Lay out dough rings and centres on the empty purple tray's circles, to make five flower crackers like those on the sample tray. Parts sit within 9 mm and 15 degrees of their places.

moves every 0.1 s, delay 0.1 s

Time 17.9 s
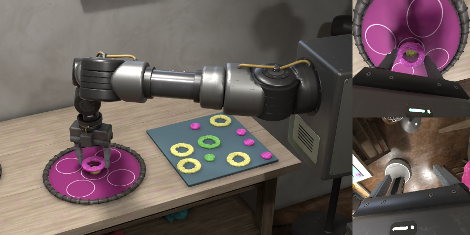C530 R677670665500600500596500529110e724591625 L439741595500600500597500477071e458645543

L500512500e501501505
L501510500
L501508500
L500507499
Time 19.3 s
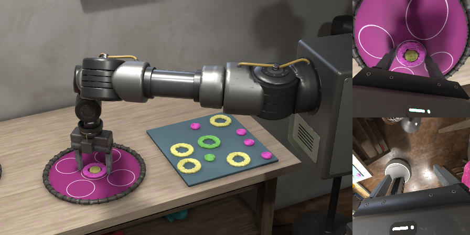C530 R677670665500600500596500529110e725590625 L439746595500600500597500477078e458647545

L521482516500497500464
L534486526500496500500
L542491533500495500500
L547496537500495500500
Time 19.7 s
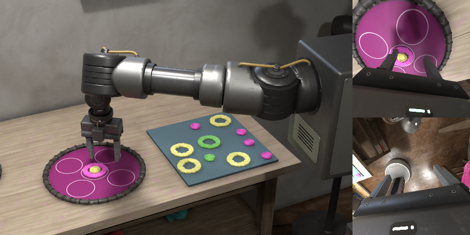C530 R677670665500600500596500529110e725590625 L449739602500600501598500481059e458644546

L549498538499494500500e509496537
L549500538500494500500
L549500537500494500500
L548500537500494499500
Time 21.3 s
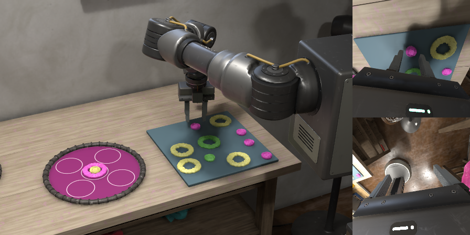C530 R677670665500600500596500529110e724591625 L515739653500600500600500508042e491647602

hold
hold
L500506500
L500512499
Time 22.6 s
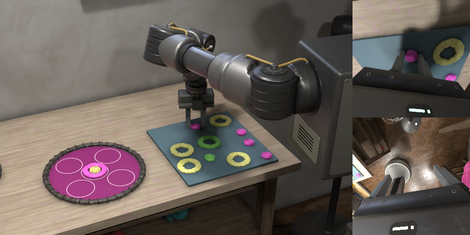C530 R677670665500600500596500529110e724591625 L515746653500600500600500508034e492651602

hold
hold
hold
hold
L500493499
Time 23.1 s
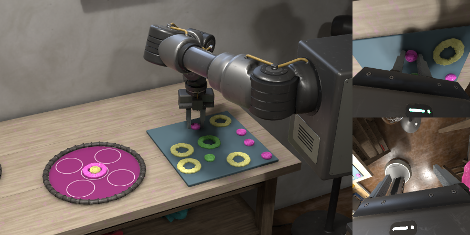C530 R677670665500600500596500529110e724591625 L515746653500600500600500508031e492652602

L498485498e496489498
L489481494500498500500e490484493
L477483488500496500500
L462489480500494500500
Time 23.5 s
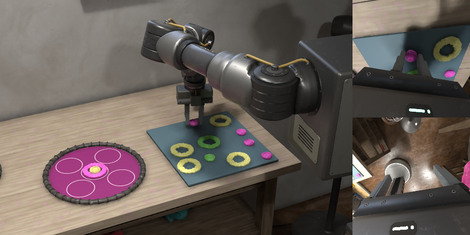C530 R677670665500600500596500529110e724591625 L512741651500600500600500509031e490648601

L452495474500493499500
L446500471500493499500
L446500470500493500500
L445500470500492501500e473495465
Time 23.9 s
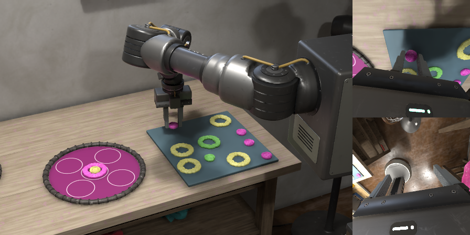C530 R677670665500600500596500529110e725591625 L494739642501600501598499518031e479646590

L447499471500492500500
L446500471500492500500
L445500471500492500500
L446500471499492500500
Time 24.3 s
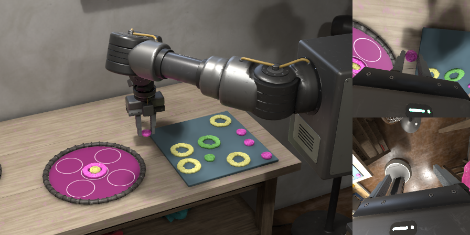C530 R677670665500600500596500529110e725590625 L473739631500600501596500529031e469645576

L445500471499492500500
L446500471500492501500
L446500471500492501500e492500479
L447500471500493500500e495499484
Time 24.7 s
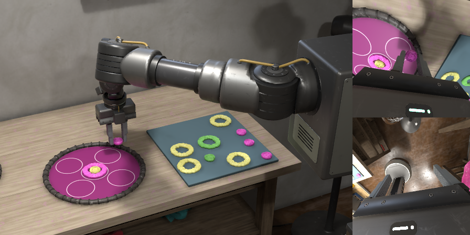C530 R677670665500600500596500529110e725590625 L452739619500600500592500539031e464646566

L446500472500493500500e496501490
L446501471500492500500e498504494
L448504472500492501500e499507500
L457505477500494501500
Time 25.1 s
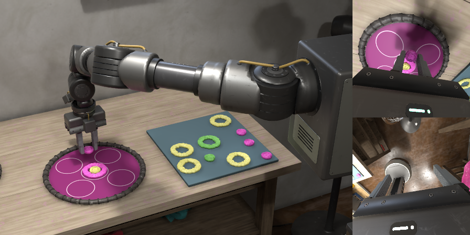C530 R677670665500600500596500529110e725591625 L431739608501600500588499548031e462646561

L468505483500496501500
L482504490
hold
hold
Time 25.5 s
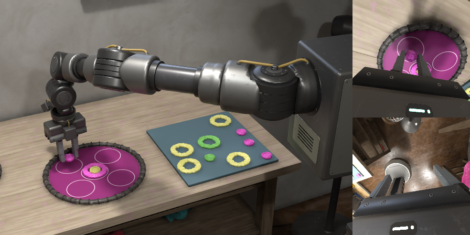C530 R677670665500600500596500529110e725591625 L420741602500600500585500552031e463650563

hold
hold
L500506501500499500500
L499512501
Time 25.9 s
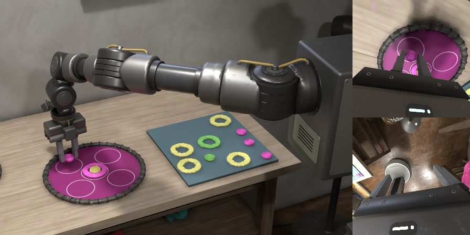C530 R677670665500600500596500529110e724591625 L420741602500600500585500552031e463650563

L500515500
L500512499
L500508500
L500505500500500500508
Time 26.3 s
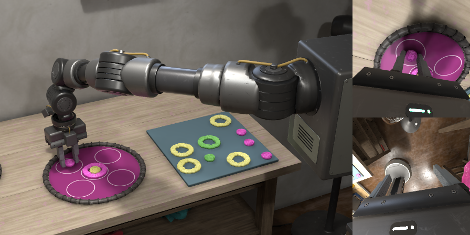C530 R677670665500600500596500529110e724591625 L420746602500600500585500553031e464653565

hold
hold
L500500500
hold
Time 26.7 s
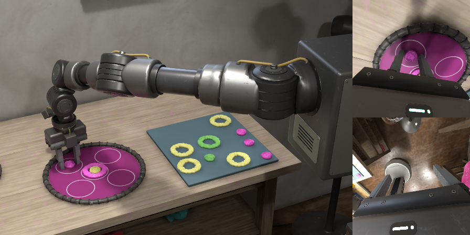C530 R677670665500600500596500529110e724591625 L420747603500600500585500553039e464654565

hold
L500492500
L502485501500501500500
L513481503500503500500
L527482505500505500540
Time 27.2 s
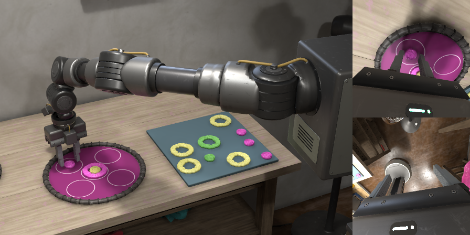C530 R677670665500600500596500529110e724591625 L420744603500600500585500552039e464653565

L543486508500508500540
L554490510500511500540e492484477
L560495512500512500536
L563498512500512500500
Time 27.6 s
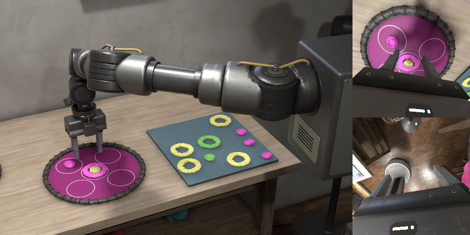C530 R677670665500600500596500529110e724591625 L437739606499600500591501542067e460646555

L562500513500512499500
L562501512500512499500
L562501512500512499500
L563500512500513499500e506498518
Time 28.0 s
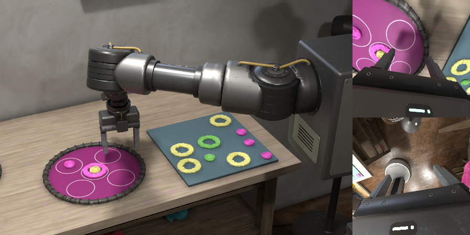C530 R677670665500600500596500529110e724590625 L461739610499600500596501527082e460645554

L563500513500513499500e508497524
L562500512500512499500e510499527
L562500512500512499500e513500531
L560499512500512499500
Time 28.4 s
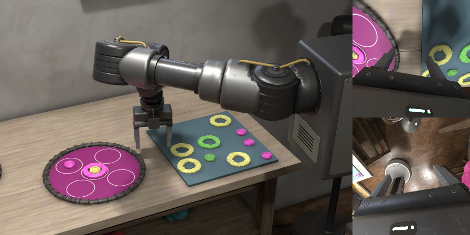C530 R677670665500600500596500529110e725591625 L485739615500600501599500511082e463645563

L550500510500510500500
L538501507500507500500
L521501504
L508501501500502499500
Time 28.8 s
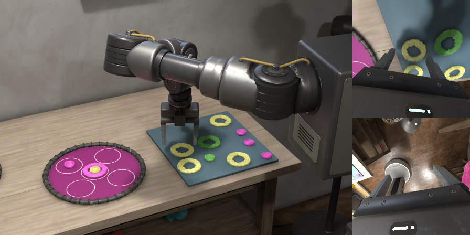C530 R677670665500600500596500529110e725590625 L503739619500600500600500499082e468645574

hold
hold
hold
L500506500
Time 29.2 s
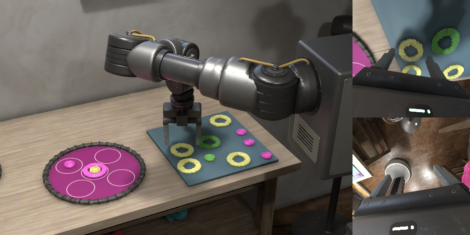C530 R677670665500600500596500529110e725590625 L504739619500600501600500498082e469645575

L499512500
L499515499
L499514499500500500492
L500510500
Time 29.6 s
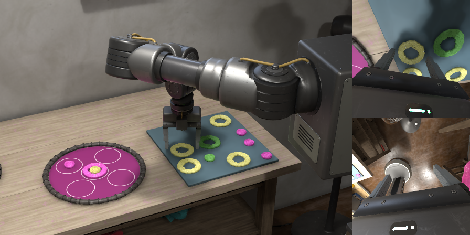C530 R677670665500600500596500529110e725590625 L503743619500600500600500498082e469648576

L500507500
hold
hold
hold
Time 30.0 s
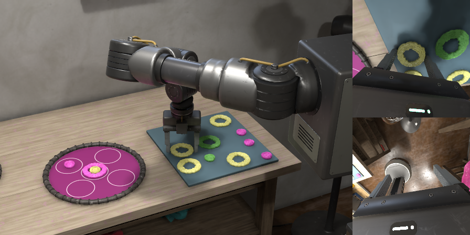C530 R677670665500600500596500529110e725590625 L503746619500600500600500498074e469650576

hold
L500500500500500500497
hold
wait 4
L500492500
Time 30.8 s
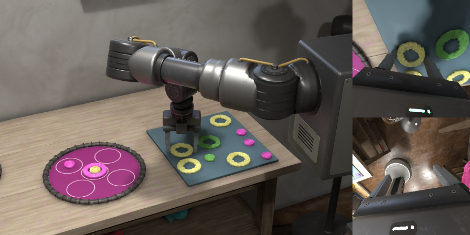C530 R677670665500600500596500529110e725590625 L503746619500600500600500498071e469650576

L498485500
L488481498500497500500
Re499500500 L474484494500494500500e491487482
L457489491500491500500
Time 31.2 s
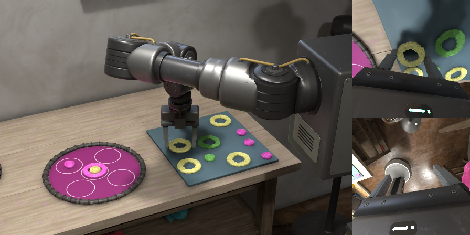C530 R677670665500600500596500529110e725590625 L501741618500600500600500500071e468647575

L445496489500490500500
L439500487500488500500
L439500487500488500500
L439500487500488500500
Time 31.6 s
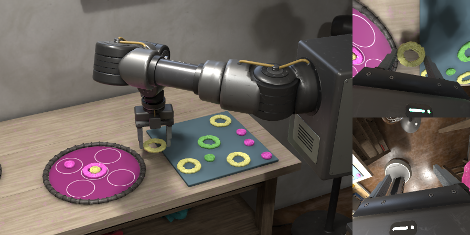C530 R677670665500600500596500529110e725590625 L480739614500600500599499514071e463645563

L440499488500488501500e494497481
L439500488500488501500
L439500489500488501500
L439501488499488500500
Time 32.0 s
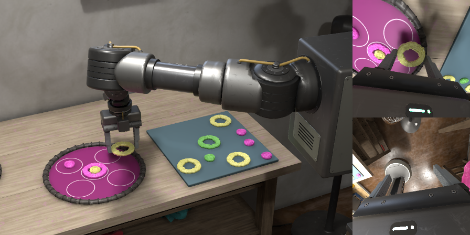C530 R677670665500600500596500529110e725590626 L456739610500600501596500530071e460644554

L438500488500487500500
L439501488500488501500
L440504488500488501500
L451505490500490501500
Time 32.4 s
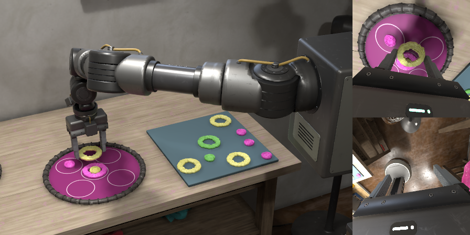C530 R677670665500600500596500529110e725590626 L432739605501600500589499545071e460646555

L464506493500493501500
L480504497500496501500
hold
hold
